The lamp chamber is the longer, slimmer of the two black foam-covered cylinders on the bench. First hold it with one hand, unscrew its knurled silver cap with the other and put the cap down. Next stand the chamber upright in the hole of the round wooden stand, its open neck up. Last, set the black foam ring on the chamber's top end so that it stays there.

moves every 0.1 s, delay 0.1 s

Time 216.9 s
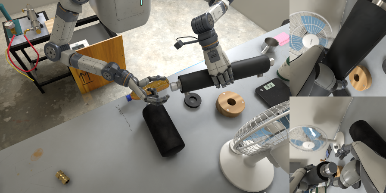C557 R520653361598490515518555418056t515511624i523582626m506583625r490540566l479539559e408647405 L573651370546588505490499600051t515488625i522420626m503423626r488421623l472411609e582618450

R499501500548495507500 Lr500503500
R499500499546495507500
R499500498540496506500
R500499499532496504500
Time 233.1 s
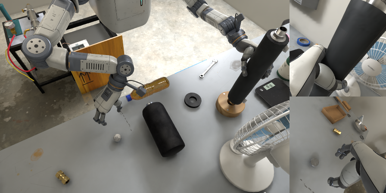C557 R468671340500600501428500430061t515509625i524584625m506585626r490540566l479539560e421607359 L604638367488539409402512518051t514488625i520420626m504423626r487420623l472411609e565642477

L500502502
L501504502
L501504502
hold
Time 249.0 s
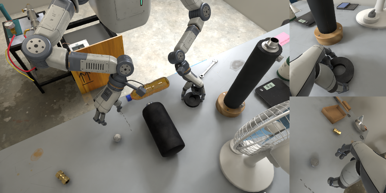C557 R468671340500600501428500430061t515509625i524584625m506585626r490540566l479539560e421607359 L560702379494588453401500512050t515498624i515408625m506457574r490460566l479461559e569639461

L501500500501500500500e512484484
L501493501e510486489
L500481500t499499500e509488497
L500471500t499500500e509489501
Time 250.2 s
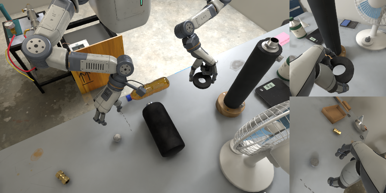C557 R468671340500600501428500430061t515509625i524584625m506585626r490540566l479539560e421607359 L563659379495588453401500511050t515498624i515408625m506457574r490460566l479461559e584617456

L507446499500499500500e507477493
L506448499501499500500
L507446498
L507448498e503471490
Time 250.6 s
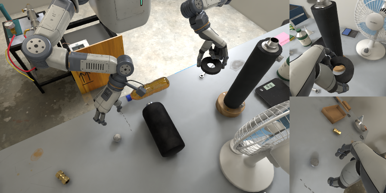C557 R468671340500600501428500430061t515509625i524584625m506585626r490540566l479539560e421607359 L566635378495589454400499510050t515498624i515408625m506457574r490460566l479461559e586607453

L507447498500499499500e506460494
L507447498e504454496
L507448499500499500500e500456499
L514451498500499500500e499458506
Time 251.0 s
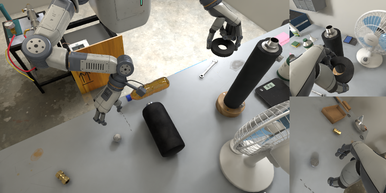C557 R468671340500600501428500430061t515509625i524584625m506585626r490540566l479539560e421607359 L569614378496588454400500509050t515498624i515408625m506457574r490460566l479461559e588593451

L524455496e498463511
L535466494e499477514
L545480492500500500500
L548491491
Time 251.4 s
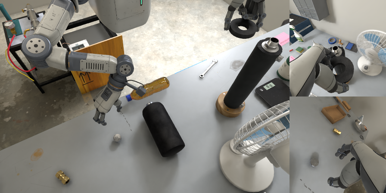C557 R468671340500600501428500430061t515509625i524584625m506585626r490540566l479539560e421607359 L581594376496589454400499508051t515498624i515408625m506457574r490460566l479461559e587578456

L546498492
L539502493
L532505494
L521510496
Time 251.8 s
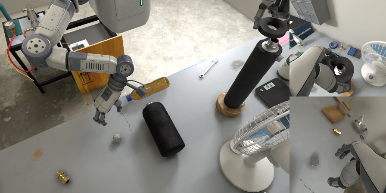C557 R468671340500600501428500430061t515509625i524584625m506585626r490540566l479539560e421607359 L600593373496589454400500508050t515498624i515408625m506457574r490460566l479461559e588580458

L511514499
L504512500
hold
hold
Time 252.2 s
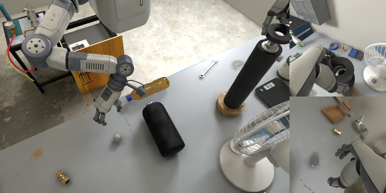C557 R468671340500600501428500430061t515509625i524584625m506585626r490540566l479539560e421607359 L605597372496588454400500508050t515498624i515408625m506457574r490460566l479461559e589582459

hold
hold
L500500500500500501500
L499501499
L498502498500500500500
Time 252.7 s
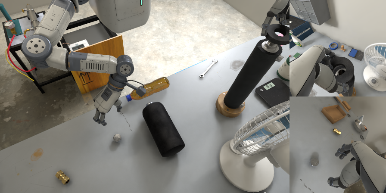C557 R468671340500600501428500430061t515509625i524584625m506585626r490540566l479539560e421607359 L605597372496588453400500508050t515498624i515408625m506457574r490460566l479461559e589582459

L498503498
L497504497
L497504497
L499506499
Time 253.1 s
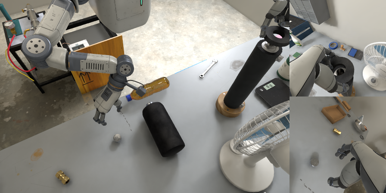C557 R468671340500600501428500430061t515509625i524584625m506585626r490540566l479539560e421607359 L604599371496588453400500508050t515498624i515408625m506457574r490460566l479461559e589583459

L500508500
L500509501
L500509500
L500509500
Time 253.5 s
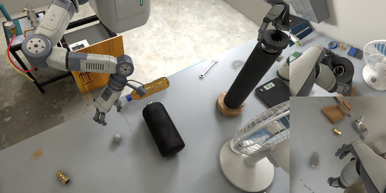C557 R468671340500600501428500430061t515509625i524584625m506585626r490540566l479539560e421607359 L603602371496588453400500508050t515498624i515408625m506457574r490460566l479461559e589584459

L500509500
L500509500
L500508500
Lt500499500
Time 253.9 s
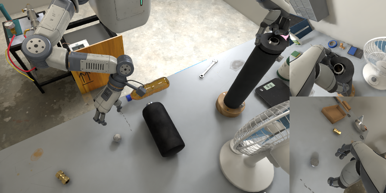C557 R468671340500600501428500430061t515509625i524584625m506585626r490540566l479539560e421607359 L603606371496588453400500508051t515498624i515408625m506457574r490460566l479461559e589585460

hold
Lt501499500
Li501501501
Lt501507500i501493501
Lt500509500i500492500
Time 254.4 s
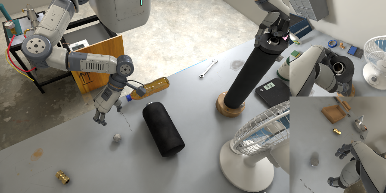C557 R468671340500600501428500430061t515509625i524584625m506585626r490540566l479539560e421607359 L603607371496588453400500508052t515499624i515406626m506457574r490460566l479461559e589586460

Lt500507500
Lt500502500i500499500
L500498500t500499500i500501500
L500491501
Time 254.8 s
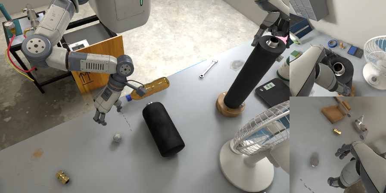C557 R468671340500600501428500430061t515509625i524584625m506585626r490540566l479539560e421607359 L603607371496588454400500508062t515506624i515400626m506457574r490460566l479461559e589586460

L500485502
L500482502
L500484501
L500492501
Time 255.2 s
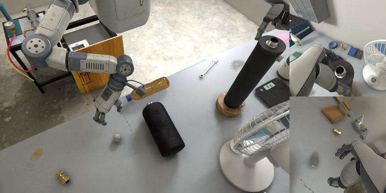C557 R468671340500600501428500430061t515509625i524584625m506585626r490540566l479539560e421607359 L603600372496588453400500508060t515505624i515402626m506457574r490460566l479461559e589584459

hold
L500500500
Lt500492500i500508500
Lt500488500i500511500
Lt500489500i500511500
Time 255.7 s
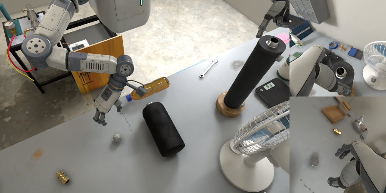C557 R468671340500600501428500430061t515509625i524584625m506585626r490540566l479539560e421607359 L603599372496588453400500508058t515503625i515404626m506457574r490460566l479461559e589583459

Lt500489500i500510500
Lt500497500i500503500
Lt499500500i500499500
Lt500497500i500504500
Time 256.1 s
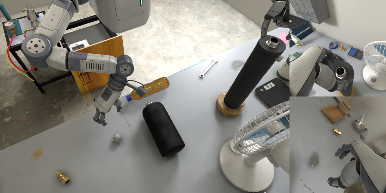C557 R468671340500600501428500430061t515509625i524584625m506585626r490540566l479539560e421607359 L603599372496588453400500508039t515491625i515416626m506457574r490460566l479461559e589583459

Li500504500
hold
Li500503500
Lt500488498i501514498m500500498r500500498l500500498
Lt500500499i500502500m500500501r500500499l500501500
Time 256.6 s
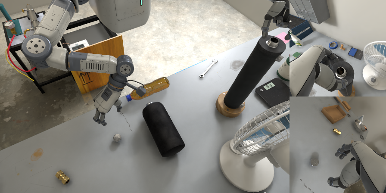C557 R468671340500600501428500430061t515509625i524584625m506585626r490540566l479539560e421607359 L603599372496588453400500508034t515487625i515420626m506457574r490460566l479461559e589583459

L500501500t500501500i500497500m500500501r500499500l500500501
L500505500r500500501
L500509500
L500510500
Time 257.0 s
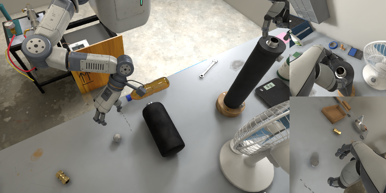C557 R468671340500600501428500430061t515509625i524584625m506585626r490540566l479539560e421607359 L603600372496588453400500508031t515486624i515422626m506457574r490460566l478461560e589584459

L500509500
L500507500
L501505500
hold
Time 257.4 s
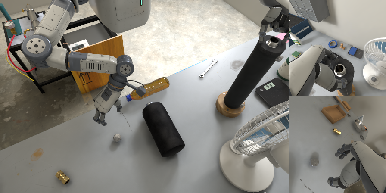C557 R468671340500600501428500430061t515509625i524584625m506585626r490540566l479539560e421607359 L603604372496588453400500508032t515486624i515421626m506457574r490460566l478461560e589585460

hold
L500501500
Li499500500
Lt499499500
L499502500
hold
L500501500
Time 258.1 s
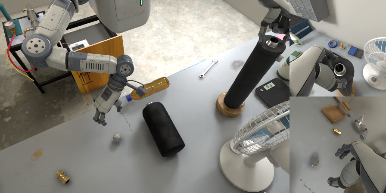C557 R468671340500600501428500430061t515509625i524584625m506585626r490540566l479539560e421607359 L603605372496588453400500508032t515486624i515421625m506457574r490460566l478461560e589586460

hold
Li500499500
L500497500
L498486503
L494477508t499508500i500491500
L485477517t500520500i500480500
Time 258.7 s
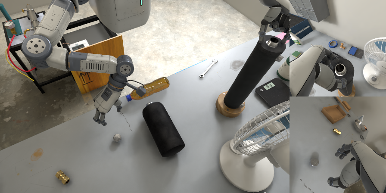C557 R468671340500600501428500430061t515509625i524584625m506585626r490540566l479539560e421607359 L602601373496588453400500508032t515486624i515420626m506457574r490460566l478461560e589584460

L478485527t501521500i501480500e500492516
L472496534t501516499i501487499
L469505538t500508499i500494499
L470508537t500504499i500497499
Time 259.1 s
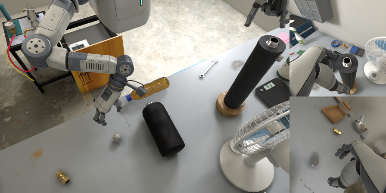C557 R468671340500600501428500430061t515509625i524584625m506585626r490540566l479539560e421607359 L593596383496588453400500508064t515507624i515399625m506457574r490460566l478461560e589582467

L473508534
L476507529
L483506521
L491503510
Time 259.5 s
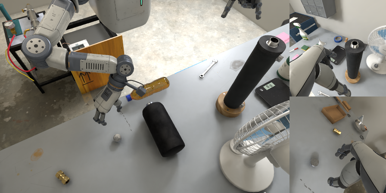C557 R468671340500600501428500430061t515509625i524584625m506585626r490540566l479539560e421607359 L581599398496588453400500508068t515511624i515398625m506457574r490460566l478461560e589584476

hold
hold
L500500500
hold
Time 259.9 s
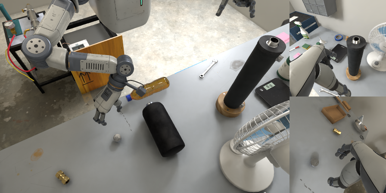C557 R468671340500600501428500430061t515509625i524584625m506585626r490540566l479539560e421607359 L579600400496588454400499508068t515511624i515398625m506457574r490460566l478461560e588584478

hold
hold
L500499500
hold
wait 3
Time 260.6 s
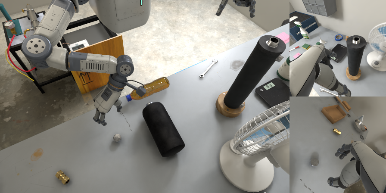C557 R468671340500600501428500430061t515509625i524584625m506585626r490540566l479539560e421607359 L579600400496588454400499508068t515511624i515398625m506457574r490460566l478461560e588584478

hold
hold
hold
hold
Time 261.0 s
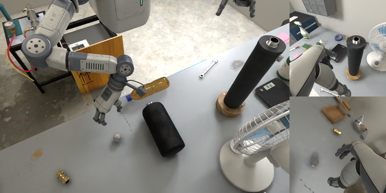C557 R468671340500600501428500430061t515509625i524584625m506585626r490540566l479539560e421607359 L579600400496588454400499508068t515511624i515398625m506457574r490460566l478461560e588584478

hold
hold
hold
hold
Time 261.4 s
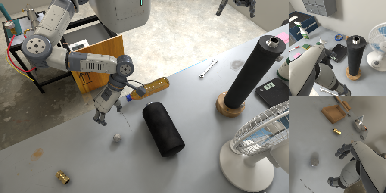C557 R468671340500600501428500430061t515509625i524584625m506585626r490540566l479539560e421607359 L579600400496588454400499508068t515511624i515398625m506457574r490460566l478461560e588584478

done
